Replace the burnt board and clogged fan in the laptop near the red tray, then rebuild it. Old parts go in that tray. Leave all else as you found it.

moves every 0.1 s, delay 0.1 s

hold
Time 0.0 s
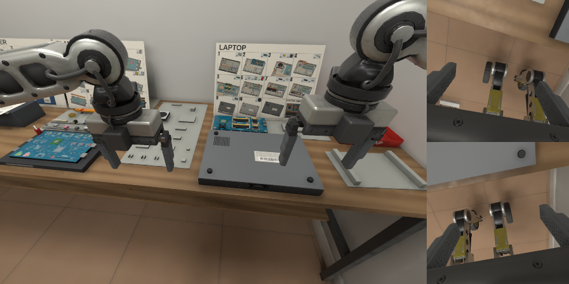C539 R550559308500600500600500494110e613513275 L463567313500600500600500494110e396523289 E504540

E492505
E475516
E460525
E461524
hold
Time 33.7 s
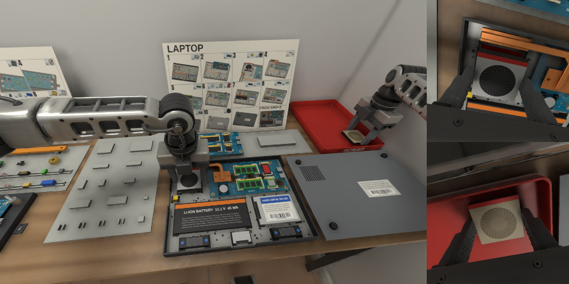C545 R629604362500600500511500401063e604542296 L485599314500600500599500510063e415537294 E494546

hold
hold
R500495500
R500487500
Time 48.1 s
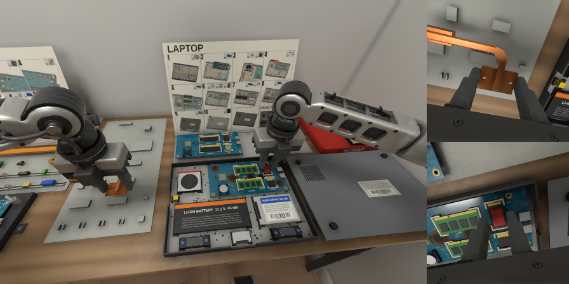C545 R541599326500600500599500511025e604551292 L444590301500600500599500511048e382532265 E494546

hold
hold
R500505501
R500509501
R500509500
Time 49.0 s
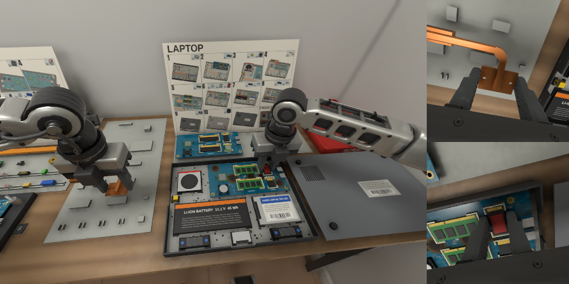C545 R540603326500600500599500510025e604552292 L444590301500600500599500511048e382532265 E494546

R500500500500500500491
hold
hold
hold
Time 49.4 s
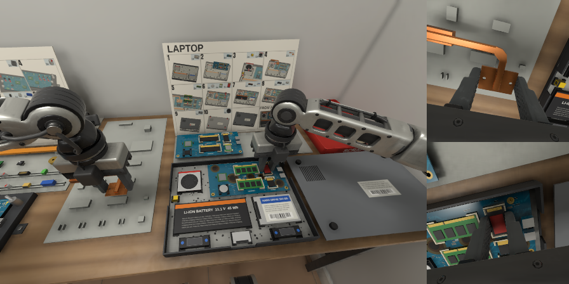C545 R540603326500600500599500510021e604552292 L444590301500600500599500511048e382532265 E494546

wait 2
R500491500
R499483501
R494481507
R486485515
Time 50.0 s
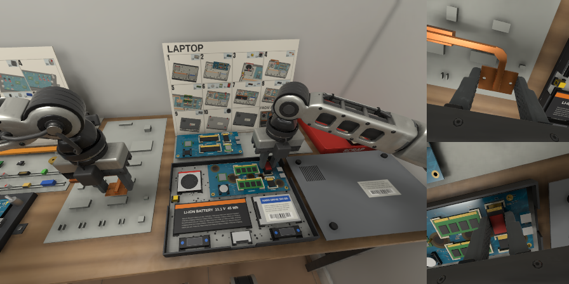C545 R540599327500600500599500510021e604551292 L444590301500600500599500511048e382532265 E494546

R477492527
R469497536
R465500541500501500500
R463500542
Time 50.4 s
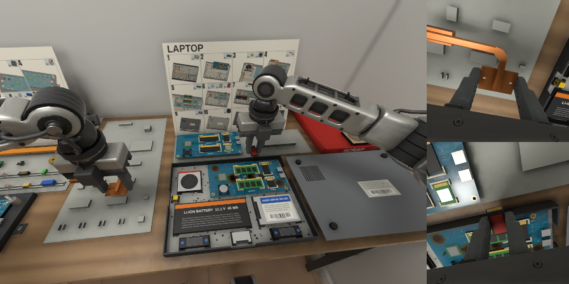C545 R529595339500600499599500510021e592550301 L444590301500600500599500511048e382532265 E494546

R464500541
R467501538
R476506529
R485511518
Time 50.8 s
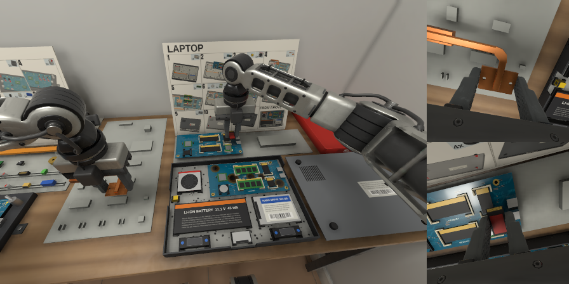C545 R514596355500600499600500510021e572548309 L444590301500600500599500511048e382532265 E494546

R494512509e491499501
R498509503501501500500
R500505501
hold
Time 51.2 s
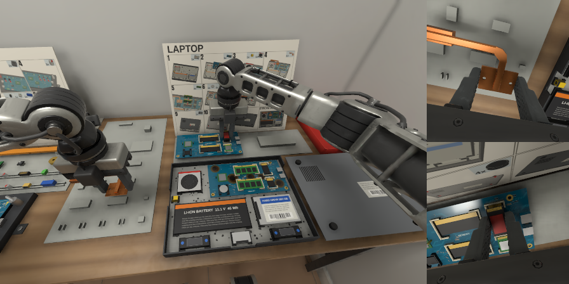C545 R512600359500600500600500509021e565548311 L444590301500600500599500511048e382532265 E494546

hold
hold
R500504499
R500508499
R501508500500499500500
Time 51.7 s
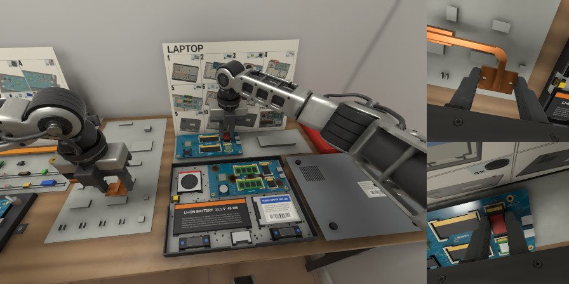C545 R512602359500600500600500509021e565549310 L444590301500600500599500511048e382532265 E494546

R500504500
hold
R500502500
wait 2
R500501500500500500510
hold
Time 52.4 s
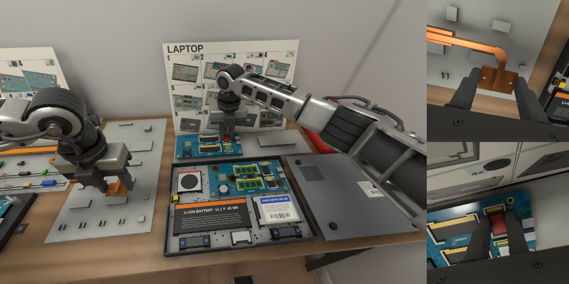C545 R512603359500600500600500510021e565550310 L444590301500600500599500511048e382532265 E494546

R500500500
hold
hold
R500500500500500500492
hold
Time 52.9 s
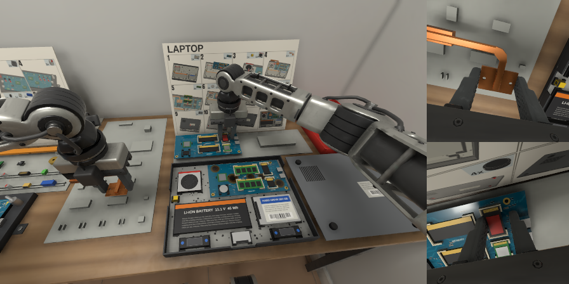C545 R512603359500600500600500510031e565550310 L444590301500600500599500511048e382532265 E494546

hold
hold
R500491500
R500483499500499500500
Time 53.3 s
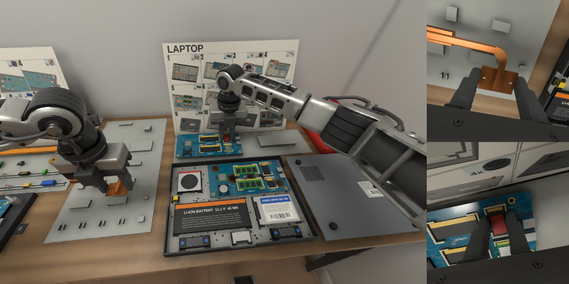C545 R512603359500600500600500510023e565550310 L444590301500600500599500511048e382532265 E494546

R502481494500493500500
R504487489500486500513
R506492487500482500500
R506497486500481500500
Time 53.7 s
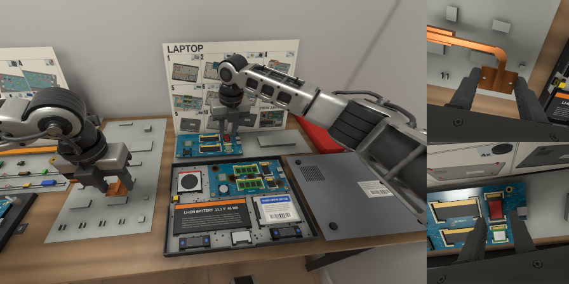C545 R513596356500600500597500523036e568547310 L444590301500600500599500511048e382532265 E494546

R506500486500481500500
R506501486499481500500
R505501485499481500500
R505501485500481500500
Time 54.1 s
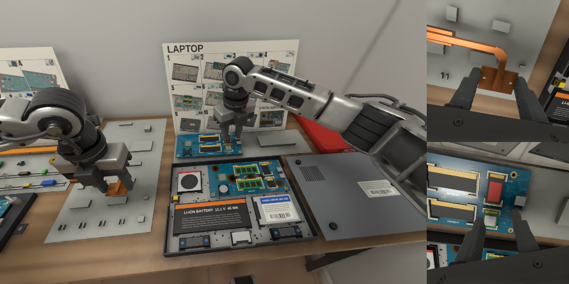C545 R516596350500600500587500550036e574548309 L444590301500600500599500511048e382532265 E494546

R506500486500481500500
R506500486500481500500
R506500486500481500500e512496497
R505500486500481500500
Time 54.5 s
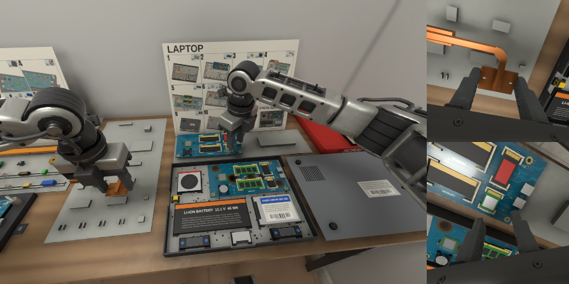C545 R518596343500600500569500573036e580549307 L444590301500600500599500511048e382532265 E494546

R505499486500481500500
R505500486499481500500
R506500486499481500500
R506500486500481500500
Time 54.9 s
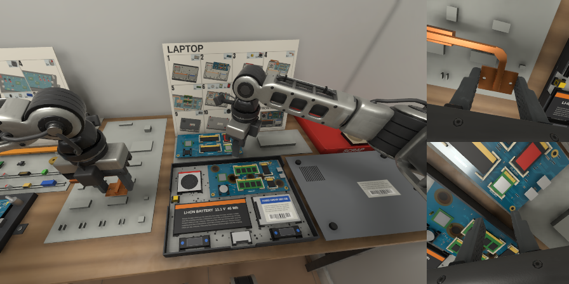C545 R520596337500600500545500589036e585548306 L444590301500600500599500511048e382532265 E494546

R506500486500481500500
R506500486500481499500
R505500486500481499500
R505501486500482500500
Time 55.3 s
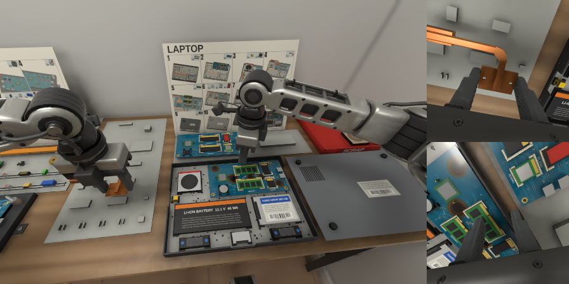C545 R523596331500600501517499598036e589547304 L444590301500600500599500511048e382532265 E494546

R505503486499482500500
R505506487499483500500
R503509492500489500500
R502509496500495500500
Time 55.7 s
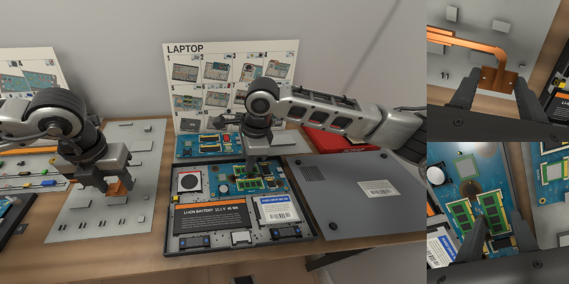C545 R525598325500600500492500600036e593548302 L444590301500600500599500511048e382532265 E494546

R501506499
R500503500
hold
hold
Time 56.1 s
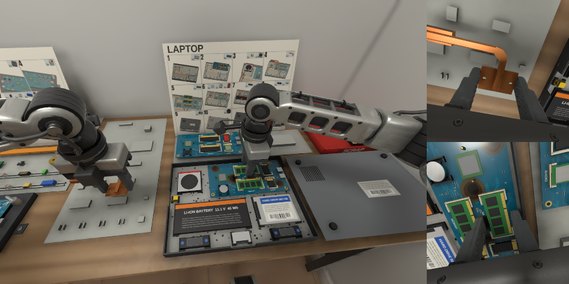C545 R525600325500600500489500599036e593549301 L444590301500600500599500511048e382532265 E494546

hold
R500505500
R500510500
R500510500
R500506500
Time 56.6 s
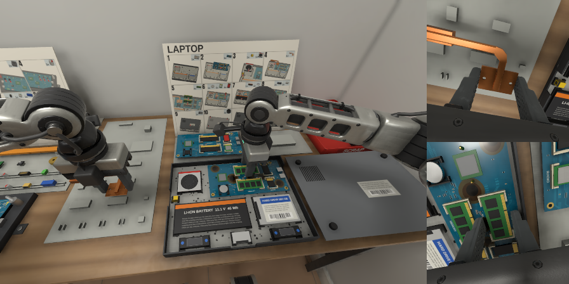C545 R525602325500600500489500599036e593550300 L444590301500600500599500511048e382532265 E494546

hold
hold
R500500500500500500488
hold
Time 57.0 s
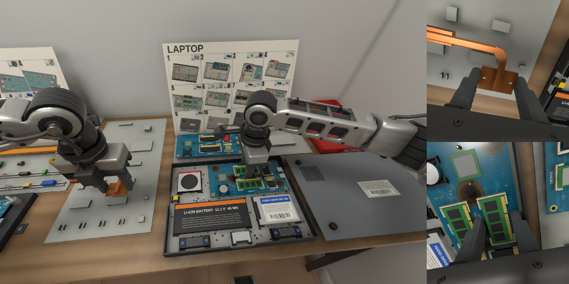C545 R525604325500600500489500599036e593550300 L444590301500600500599500511048e382532265 E494546

hold
hold
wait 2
R500491500
R499483501
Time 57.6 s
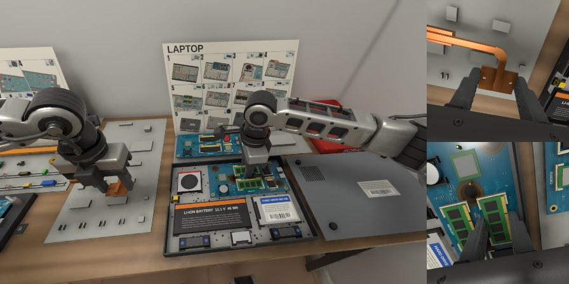C545 R525603325500600500489500599029e593550300 L444590301500600500599500511048e382532265 E494546

R494481507
R487485515
R478491527
R469497535
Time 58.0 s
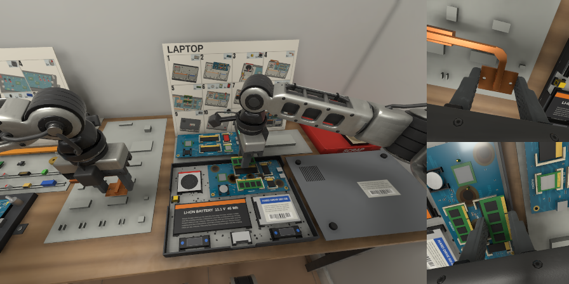C545 R521596330500600500490500599029e590548303 L444590301500600500599500511048e382532265 E494546

R465499541501501500500e457493518
R464500542e453491516
R464500542
R467501538
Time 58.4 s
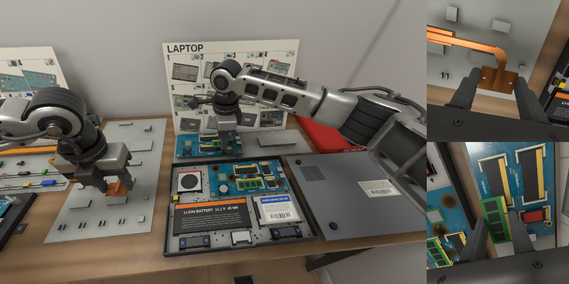C545 R506596347500600499490501600029e572545310 L444590301500600500599500511048e382532265 E494546

R476506529
R485511519
R493512509
R498510503
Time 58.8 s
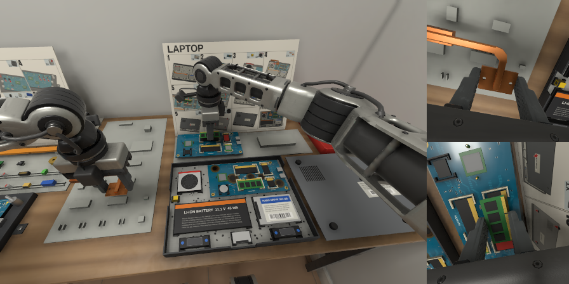C545 R497599357500600500490500600029e554543312 L444590301500600500599500511048e382532265 E494546

R500506501
hold
hold
hold
R500504500499501500500
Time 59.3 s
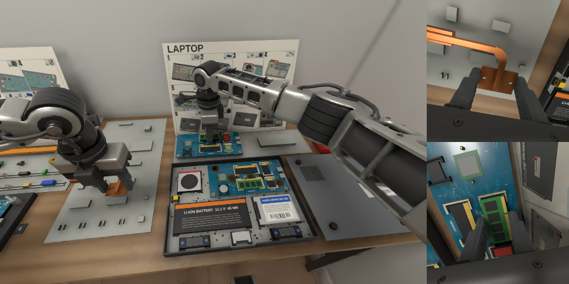C545 R497601358500600500490500600029e553544312 L444590301500600500599500511048e382532265 E494546

R500508500
R500507500
R501504500
hold
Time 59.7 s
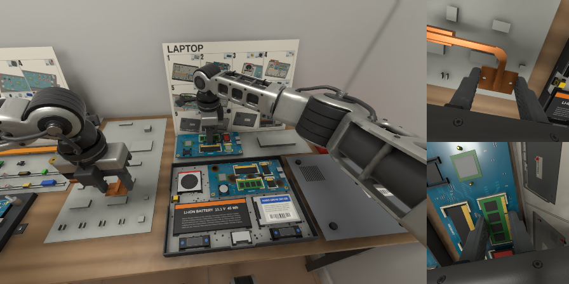C545 R497603358500600500491500600029e552545312 L444590301500600500599500511048e382532265 E494546

hold
hold
R500501500500500500510
R500501500500500500507
R500500500
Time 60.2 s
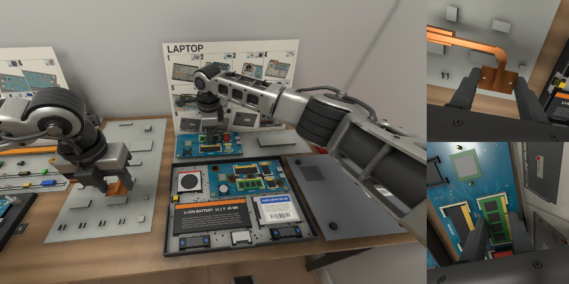C545 R497603358500600500491500600037e552546312 L444590301500600500599500511048e382532265 E494546

hold
hold
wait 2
R500491500
R501483498
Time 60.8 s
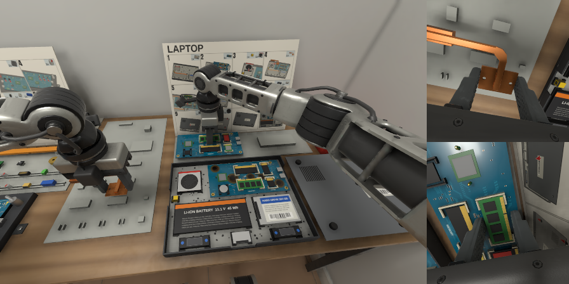C545 R497603358500600500491500600036e552546311 L444590301500600500599500511048e382532265 E494546

R505482492
R511486483
R520491470
R526497459e547505494
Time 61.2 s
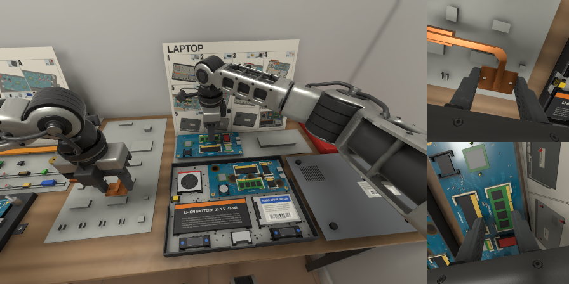C545 R499596354500600500491500600036e558544312 L444590301500600500599500511048e382532265 E494546

R529500454e548506490
R531501453499499500500e546505487
R531501452
R530501452
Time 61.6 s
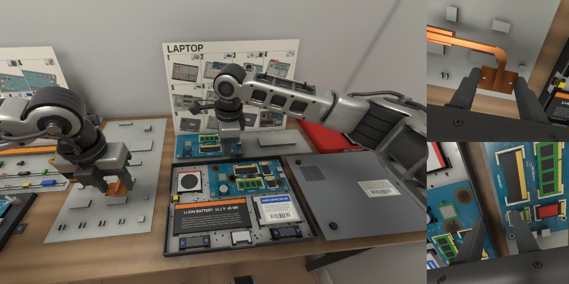C545 R512595336500600501491499600036e578546308 L444590301500600500599500511048e382532265 E494546

R528500456499499500500
R524502461
R517506473
R510510484
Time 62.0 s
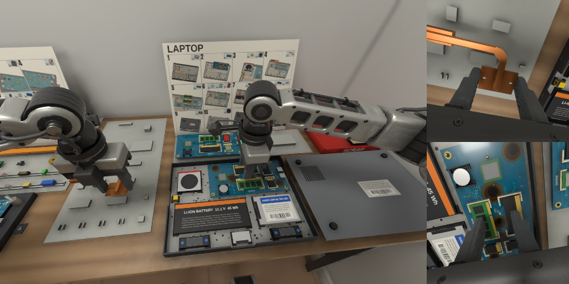C545 R524596317499600501490499599036e594548301 L444590301500600500599500511048e382532265 E494546

R504510493
R501507498
R500504500
hold
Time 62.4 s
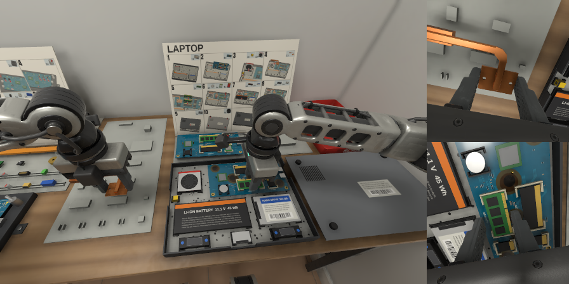C545 R526599313500600500490500599036e597549298 L444590301500600500599500511048e382532265 E494546

hold
hold
R500505501
R500510501
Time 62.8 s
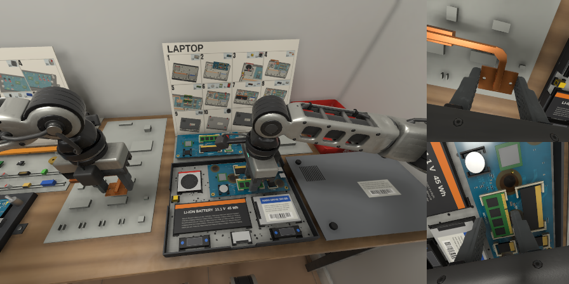C545 R526600313500600500490500599036e597549298 L444590301500600500599500511048e382532265 E494546

R500510500
R500506500
R500503500
hold
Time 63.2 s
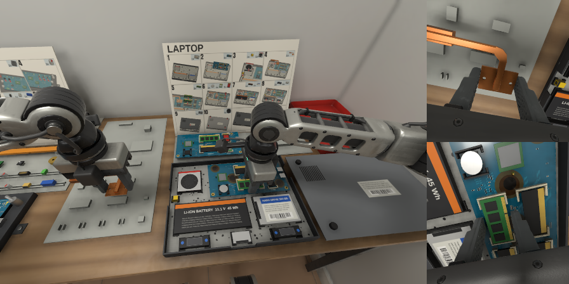C545 R526603313500600500490500599036e597551298 L444590301500600500599500511048e382532265 E494546

hold
R500500500500500500488
hold
hold
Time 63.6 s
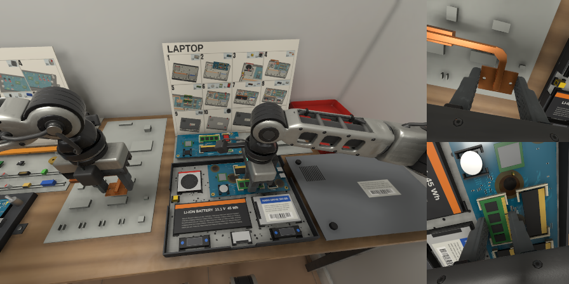C545 R526603313500600500490500599029e597551298 L444590301500600500599500511048e382532265 E494546

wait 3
R500491500
R499483501
R494481507
R487484515
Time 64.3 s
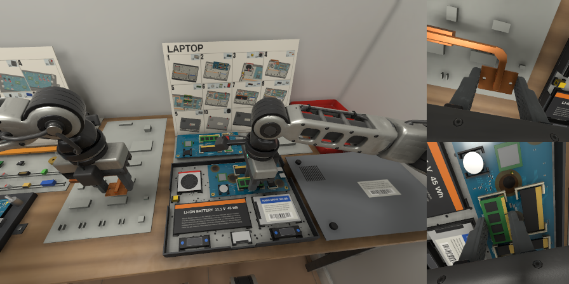C545 R526600313500600500490500599029e597550298 L444590301500600500599500511048e382532265 E494546

R478491526
R470497535500501500500
R465500541
R463500543
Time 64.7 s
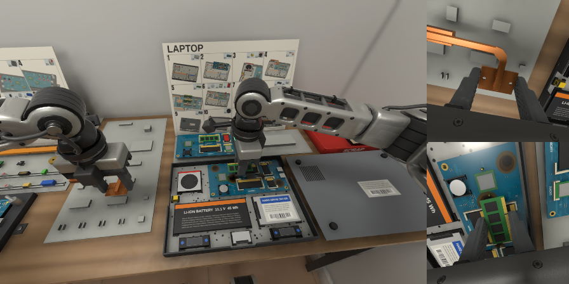C545 R517595323500600499490501599029e587548305 L444590301500600500599500511048e382532265 E494546

R464500541
R467501538e459491511
R476506529
R485511518501501500500
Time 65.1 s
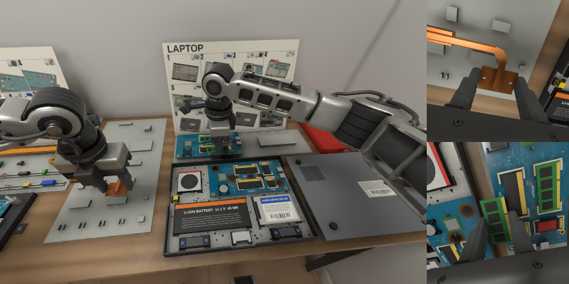C545 R502596340500600499490501600029e567546311 L444590301500600500599500511048e382532265 E494546

R493512508
R498510503
R500506501
R500503500
